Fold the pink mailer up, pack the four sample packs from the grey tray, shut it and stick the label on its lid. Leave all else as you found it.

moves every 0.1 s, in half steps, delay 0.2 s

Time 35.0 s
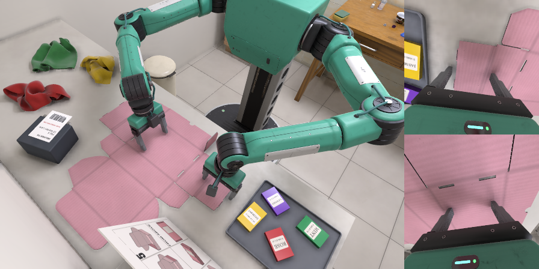C552 R472683383519597485564500577092e441637481 L525682340495600503421494561092e618611354

L489494508
L491486509
L491474509
L488466510
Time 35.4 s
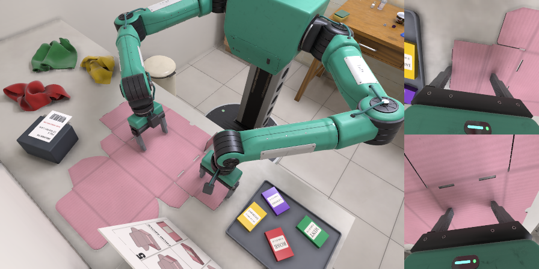C552 R472683383519597485564500577092e441637481 L523682341496600503421494561094e616611354

L482460513
L477460519
L472462522
L475472521
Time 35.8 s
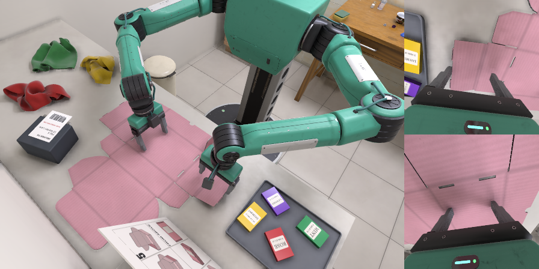C552 R472683383519597485564500577092e441637481 L522674342496600503421495561093e615607355

L502512498
L532548476
L532558476e527528494
L514548490e507518497
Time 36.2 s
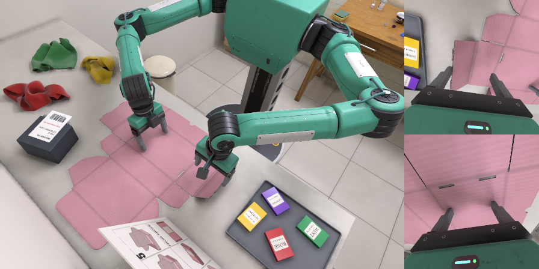C552 R472683383519597485564500577092e441637481 L521673343495600503422494562092e617608354

L495524503502500502500
L486498510503500505500
L484474512503500505500
L482460515505500507500
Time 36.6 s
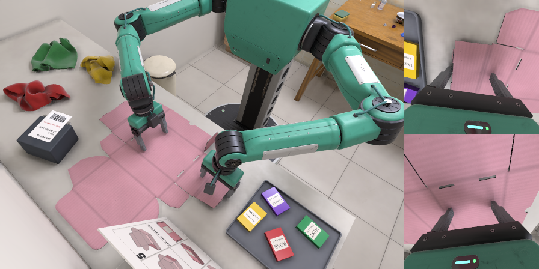C552 R472683383519597485564500577092e441636482 L523681341494600505422492562093e618611354

L475454521507500509500
L470458526507500509500
L465466529507500507500
L463472529507500507500
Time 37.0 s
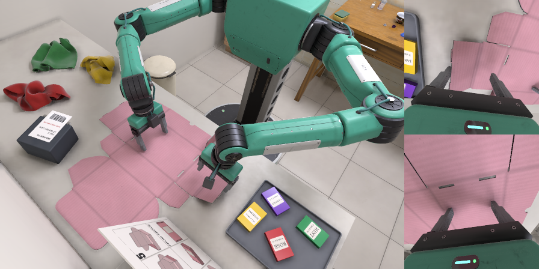C552 R472683383519597485564500577092e441636481 L520672344489599508422486561093e617608354

L464480527505500507500
L468492526
L484522512497500495500
L500552500490500488500e475506502
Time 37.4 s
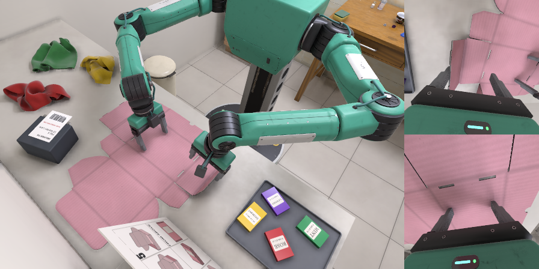C552 R472683383519597485564500577092e441636481 L512667350485598512423481560092e613608355

L507564497490500486500e473512502
L504560499492500489500e475514502
L498542502
L493522505
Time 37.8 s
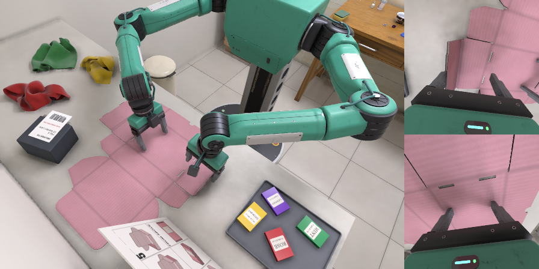C552 R472683383519597485564500577092e441636482 L512678350493600506422491561092e607610355

L488508510
L486500512
L489490508
L493482503
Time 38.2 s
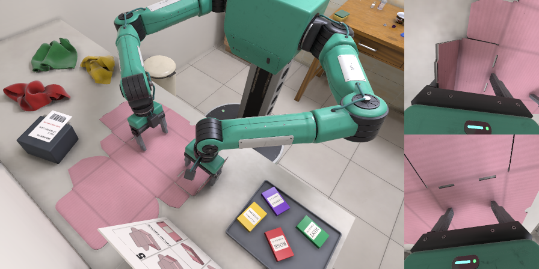C552 R472683383519597485564500577092e441636482 L510682351494600504421493561092e605611356

L493470503
L493460505503500505500
L489452508509502509500
L486448510512502516500
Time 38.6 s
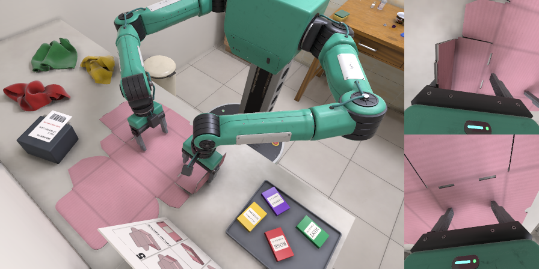C552 R472683383519597485564500577092e441636481 L509677353494600505421492561092e605608356

L482446513519500525500
L477444519526500532500
L472448522529500537500
L475452521527500534500e531524494
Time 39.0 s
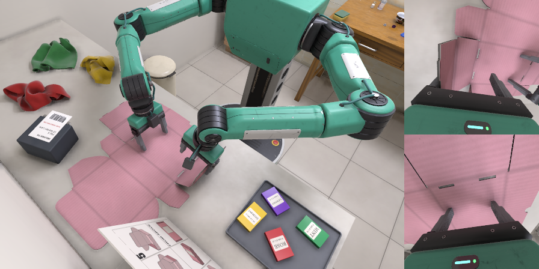C552 R472683383519597485564500577092e441636482 L506666355479596517424473560092e611610355

L502452498507500507500
L526450474483500479500
L515464452476500470500
L496484435478500470500
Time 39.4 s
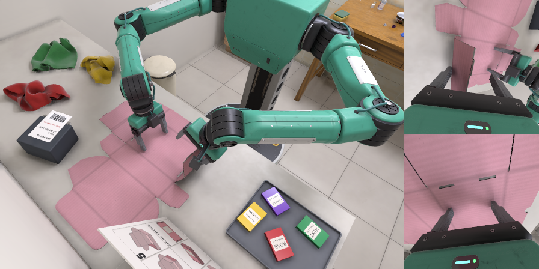C552 R472683383519597485564500577092e441636482 L504655356467590526429457556092e614607355

L475498425481500475500
L459504425485498482500
L454514430488498486500
L457526437488500486500
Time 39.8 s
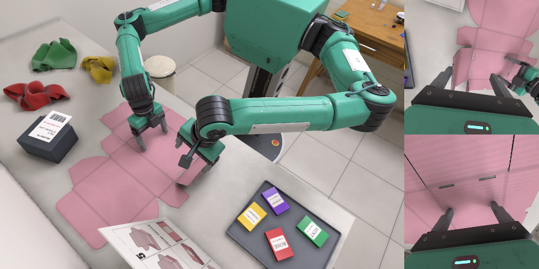C552 R472683383519597485564500577092e441636482 L501651342485598512423480561092e598602359

L466536457490500488500
L479542479493500493500
L493528491494500497500
hold
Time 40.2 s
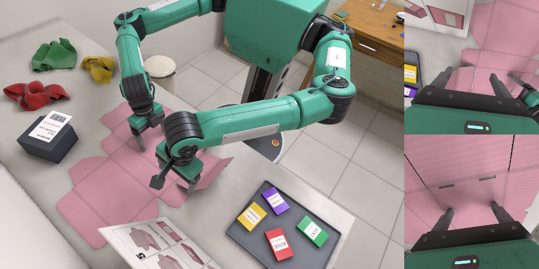C552 R472683383519597485564500577092e441636482 L493657331494600506422491561092e582605364

hold
L500532502
L497566504e492530499
L497580504e492538499
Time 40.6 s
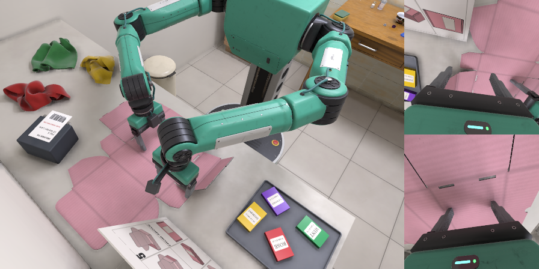C552 R472683383519597485564500577092e441636482 L492660331494600504422493562092e582607364

L497574504e492536501
L497558504
L495542505
L493524505
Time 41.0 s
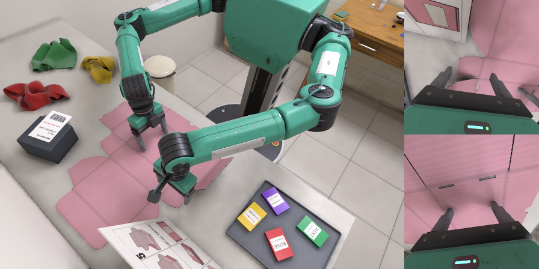C552 R472683383519597485564500577092e441636482 L492677331495600504422493562092e581614363

L493516507
L491508509
L489500508
L491492509
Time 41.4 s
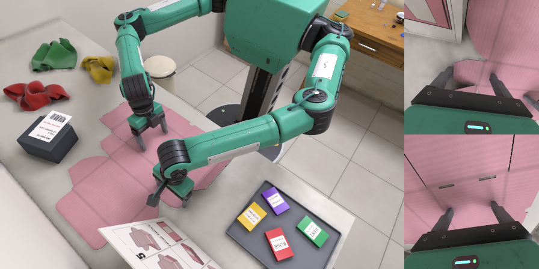C552 R472683383519597485564500577092e441636482 L490682333494600504422493562092e580616364

L491484509
L490474511
L488464512
L483460518
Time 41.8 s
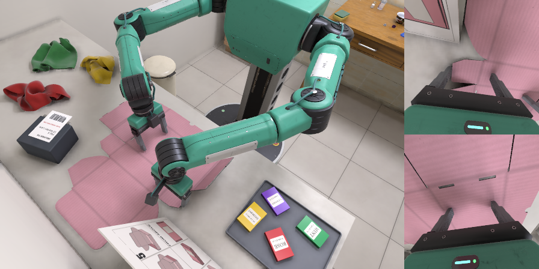C552 R472683383519597485564500577092e441636482 L490680333495600503421494561093e579615364

L481466517
L497494504
L518524490
L520542487
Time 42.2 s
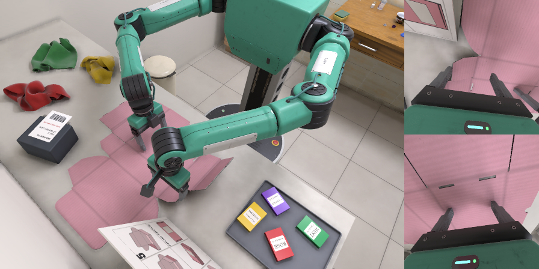C552 R472683383519597485564500577092e441636481 L487673335495600503421494562093e578612365

L509542493
L495524503502498502500
L488500510503498505500
L486476512505500505500
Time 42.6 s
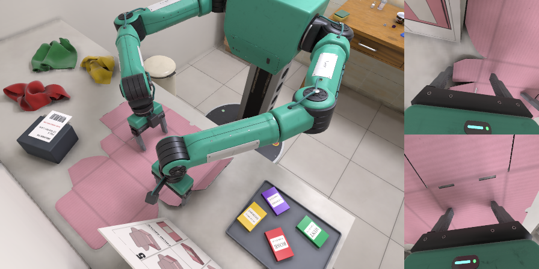C552 R472683383519597485564500577092e441636482 L490681333494600504422493562092e580616364

L481460517505500507500
L472456522507500509500
L468458528507502509500
L463466531507502509500
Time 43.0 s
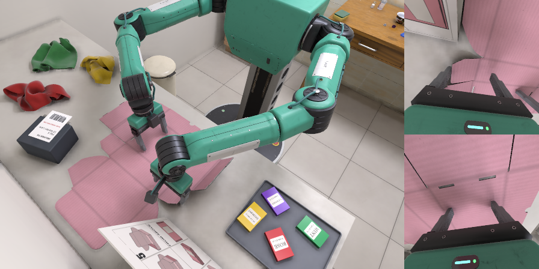C552 R472683383519597485564500577092e441636482 L488675334491599507421489560093e579613364

L463472529507500509500
L468480526505498507500
L468486526505500507500
L461494531508500511500
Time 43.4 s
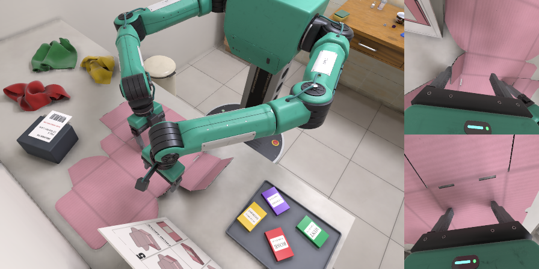C552 R472683383519597485564500577092e441636482 L480668340485598511422481560092e576612366

L457504534512500516500
L461516531513500518500
L470528524514500516500
L479536517509500509500
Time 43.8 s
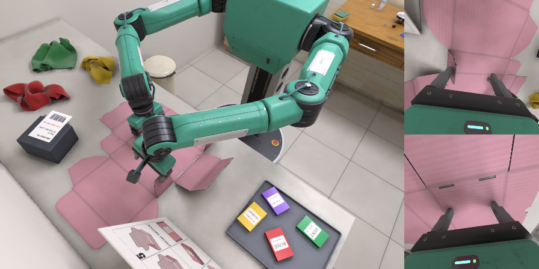C552 R472683383519597485564500577092e441636482 L471668347476595518425470559092e573616368

L486534512501500504500
L493524507
R500516502 L502504500
R482484512 L520466485495500491500e497472504
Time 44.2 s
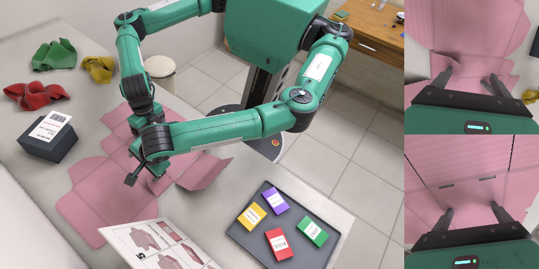C552 R472683383519597485564500577092e441636482 L467675351470593523427463557092e572620368

R461450520500496502500 L541430472488498484500e504442501
R451432517497478506500 L550414477487492482500
R454444507497456508500 L552424491493480481500
R454460495496440512500 L543454510505450482500
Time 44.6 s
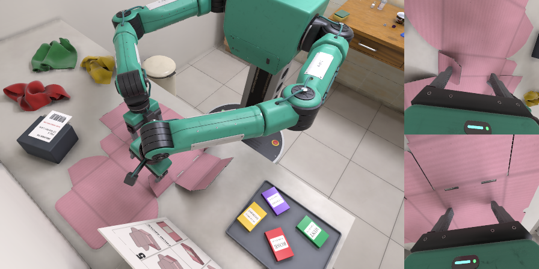C552 R466677385519597485561500579092e439632485 L472666346477596517423472558092e575610367

R453476489494430513500 L533486533514422486500
R455480487494424513500 L529502549518410487500
R455480487496422516500 L528502555518404487500
R455478487496424516500 L530502555518404488500e534478489
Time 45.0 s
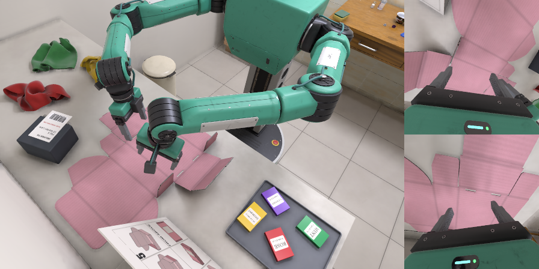C552 R455669384517598490518507598092e440627481 L481658350483598514403481517092e583604364

R455478487494424513500 L531504553518406488500e529476492
R453478487494424513500 L525510550520406489500e525480496
R455482487494426515500 L522520544518412488500e517490496
R461484488496436514500 L516552529511446494500
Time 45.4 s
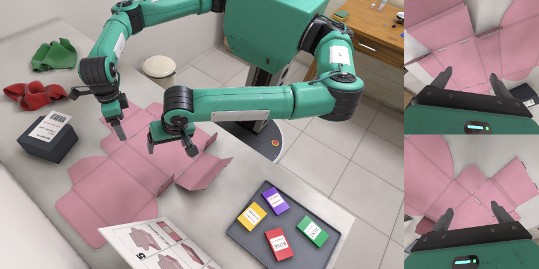C552 R444665381511599495459509591092e444621475 L487659362482597514416492446092e591598362

R471486490497452510500 L510580518504480499500
R485492494497472506500 L507584509
L503566505
L501546504
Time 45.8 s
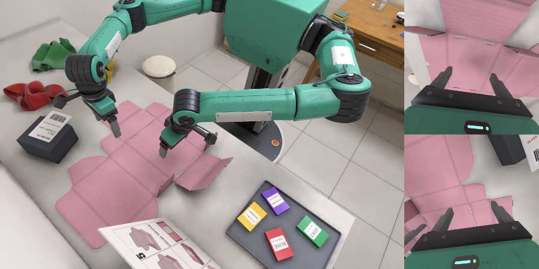C552 R436662378506600496424507565092e446618472 L489672368481597515439500421092e592603360

L502530502
L500520500
L502518502
L502514502
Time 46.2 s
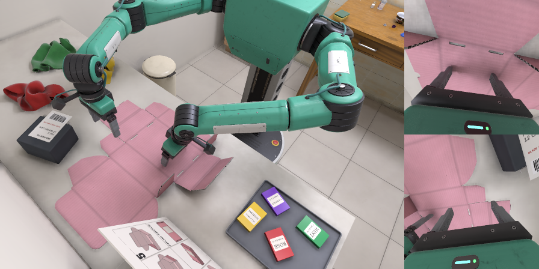C552 R436661378505600495423507563092e446618472 L490682368481597514439500421092e592607360

hold
hold
L502514502
R500504502
R498532502
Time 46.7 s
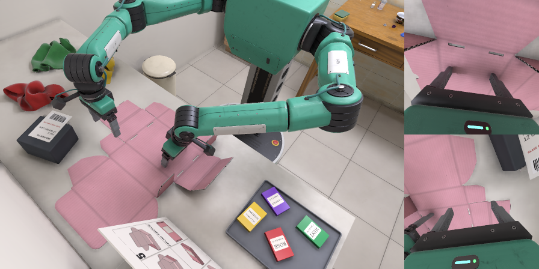C552 R436661378505600495423507564092e446618472 L489682368480597515439499421092e591607360

R497562504
R495576505500498500500
R495572503
R498556502
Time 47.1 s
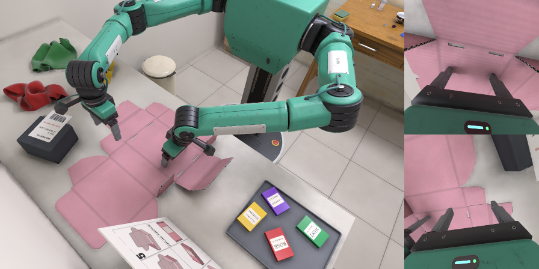C552 R436671378505600495423507563092e445624473 L489682368480597515439499421092e591607360

R502538500
R502526500
R502520500
R500512502
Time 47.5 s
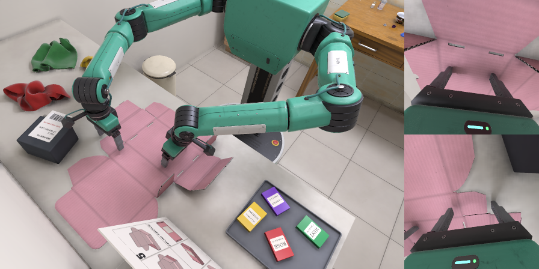C552 R436682379505600495422507563092e445629473 L489682368480597514439499421092e591607360

hold
hold
R505504497500500498500 L502518502
R509500493 L502520502
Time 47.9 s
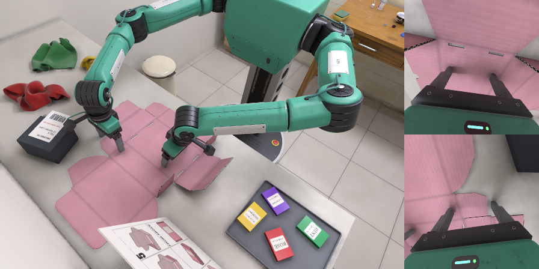C552 R436684379505600496422506563092e446629473 L489682368480597515439499421092e591607360

R516500488
R516498488
R511494492
R511484494
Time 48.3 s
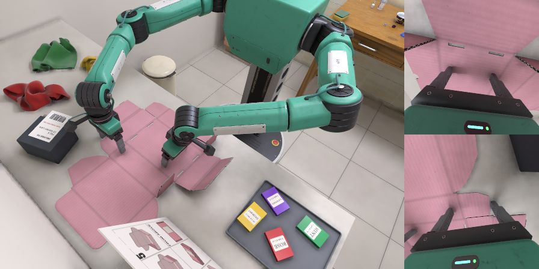C552 R437684377505600496423506563093e447629471 L489682368480597514439499421092e591608360

R513472494
R516462490
R520458487
R522464487
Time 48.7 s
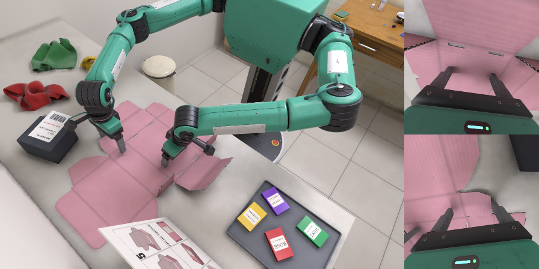C552 R438680377504600496423506563093e447627471 L489682368481597514439499421092e591607360

R506492499
R488522512
R479540517
R489542508
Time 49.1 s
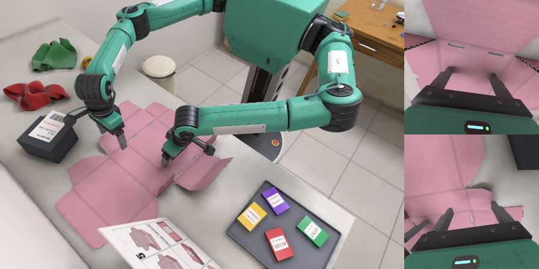C552 R439676376505600496422506563092e447626471 L489682368480597515439499421092e591608360

R505524497498500498500
R516498490496500497500
R518474488495500495500
R522460485495500493500
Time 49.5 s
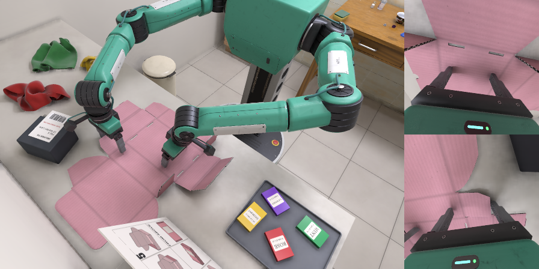C552 R437682377506600495423508563093e446629472 L489682368480597514439499421092e591607360

R529456480495500491500
R536458475493498491500
R541468472491498491500
R539474471493500491500
